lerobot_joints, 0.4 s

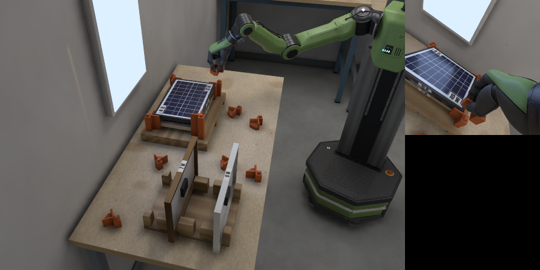R joints 62 41 62 -97 34, 586 -586 198, 3 1 -100, 41 -91 0, 2, tips 16 38 124, 24 55 125, 6 54 125, -10 43 56. Torso joints 575. Base. Camera 1733 194 972, -61 -46 -64, -60 80 0
{"j1.pos": 61.6, "j2.pos": 41.1, "j3.pos": 61.6, "j4.pos": -96.6, "j5.pos": 34.2, "grip.pos": 2, "thumb_x.pos": 15.6, "thumb_y.pos": 37.5, "thumb_z.pos": 123.9, "index_x.pos": 24.0, "index_y.pos": 54.7, "index_z.pos": 125.0, "middle_x.pos": 6.2, "middle_y.pos": 54.2, "middle_z.pos": 125.0, "ring_x.pos": -10.0, "ring_y.pos": 42.9, "ring_z.pos": 55.7, "t1.pos": 574.6, "forward.pos": 0.0, "left.pos": 0.0, "turn_left.pos": 0.0}

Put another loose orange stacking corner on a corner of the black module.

{"j1.pos": 61.4, "j2.pos": 41.1, "j3.pos": 62.1, "j4.pos": -97.0, "j5.pos": 34.3, "grip.pos": 0, "thumb_x.pos": 17.5, "thumb_y.pos": 56.3, "thumb_z.pos": 116.8, "index_x.pos": 22.0, "index_y.pos": 46.2, "index_z.pos": 122.1, "middle_x.pos": 5.5, "middle_y.pos": 45.4, "middle_z.pos": 120.2, "ring_x.pos": -10.0, "ring_y.pos": 42.9, "ring_z.pos": 55.6, "t1.pos": 574.6, "forward.pos": -0.9, "left.pos": 0.0, "turn_left.pos": 0.1}
